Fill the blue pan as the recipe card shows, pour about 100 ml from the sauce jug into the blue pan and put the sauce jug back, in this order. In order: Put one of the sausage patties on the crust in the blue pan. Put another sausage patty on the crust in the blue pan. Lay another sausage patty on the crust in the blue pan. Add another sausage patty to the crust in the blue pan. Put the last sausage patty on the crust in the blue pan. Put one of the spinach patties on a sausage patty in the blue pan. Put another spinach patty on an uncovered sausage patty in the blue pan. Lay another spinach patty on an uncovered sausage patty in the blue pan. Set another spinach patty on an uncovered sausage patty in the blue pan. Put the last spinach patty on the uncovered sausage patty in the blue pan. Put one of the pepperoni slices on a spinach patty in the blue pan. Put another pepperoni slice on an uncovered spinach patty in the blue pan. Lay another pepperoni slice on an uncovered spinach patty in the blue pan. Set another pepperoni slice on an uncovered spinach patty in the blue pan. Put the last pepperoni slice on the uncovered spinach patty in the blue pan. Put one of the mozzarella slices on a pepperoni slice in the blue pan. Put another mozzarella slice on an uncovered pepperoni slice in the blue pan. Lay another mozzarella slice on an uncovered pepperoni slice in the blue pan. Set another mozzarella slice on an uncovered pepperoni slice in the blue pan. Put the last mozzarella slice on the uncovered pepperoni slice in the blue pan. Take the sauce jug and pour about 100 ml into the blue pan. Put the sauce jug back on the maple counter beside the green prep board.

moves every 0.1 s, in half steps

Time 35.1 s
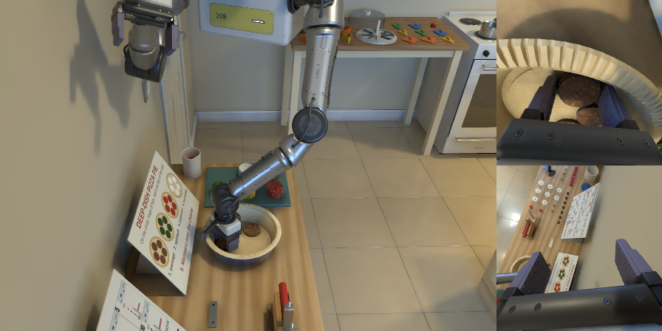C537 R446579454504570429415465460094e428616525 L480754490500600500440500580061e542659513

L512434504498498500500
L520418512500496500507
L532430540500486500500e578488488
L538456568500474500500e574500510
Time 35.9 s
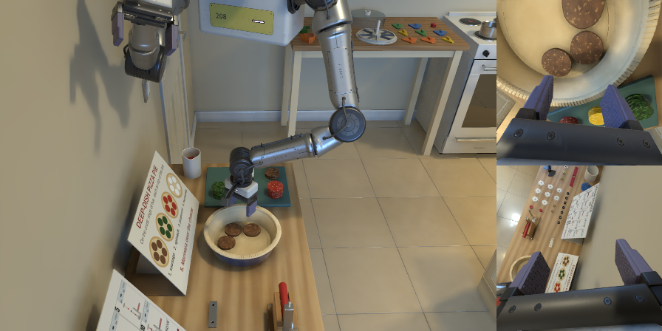C537 R446579453504570429415466460094e428616525 L493736512500600500419500558068e569660517

L538502592500464500500e546518556
L538502590500464500500e546516558
L538502590500464500500e542514560
L538502590502462500500e542514562
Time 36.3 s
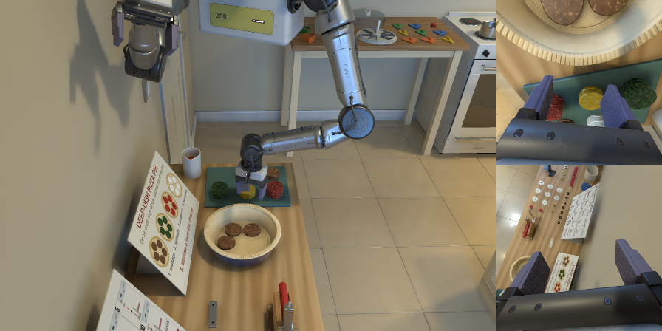C537 R446579453504570429415465460094e428616525 L501736532500600499406500534068e578663530

L538500590502462500500e540510564
L538500588500464500500e538508566
L538500590500464500500e538504570
L540502592500464500500e536502572
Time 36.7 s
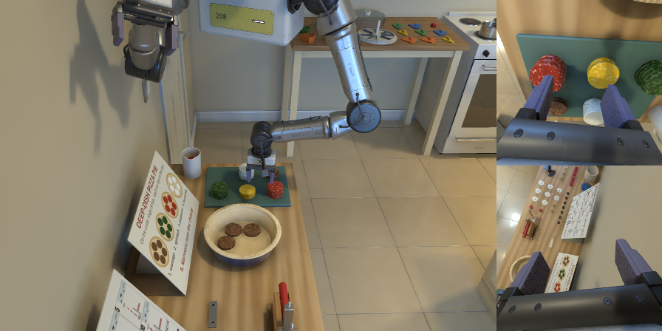C537 R446579453504570429415466460094e428616525 L510736551500600500400500507068e587665544

L540504594500464500500e536498574
L538506594500466500500e532496572
L536518586500474500500
L530528574500482500500
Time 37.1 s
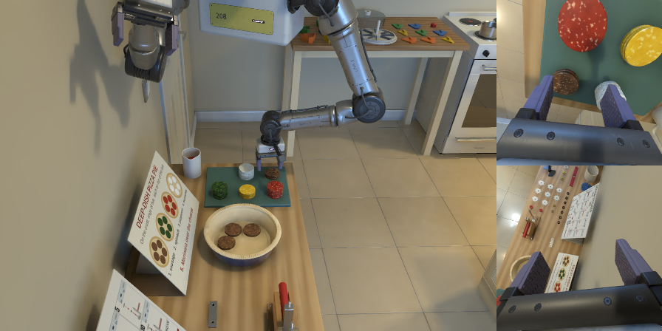C537 R446579454504570429415466460094e428616525 L518738570500600500401500483068e594664559

L522528552500490500500
L512520532500496500500
L506510512
hold
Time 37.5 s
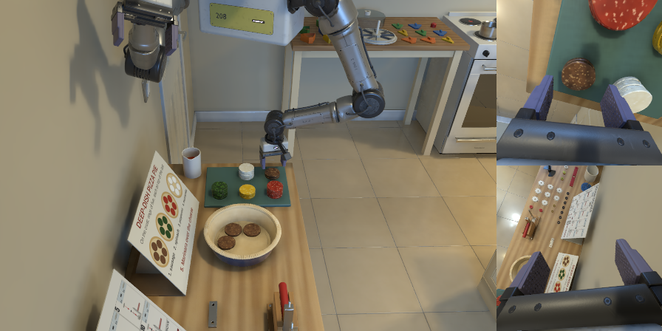C537 R446579454504570429415465460094e428616525 L521743578500600500402500478068e595664565

L502500500
L500500500
L500502500500500500497
L500516500500500500496
L500532500
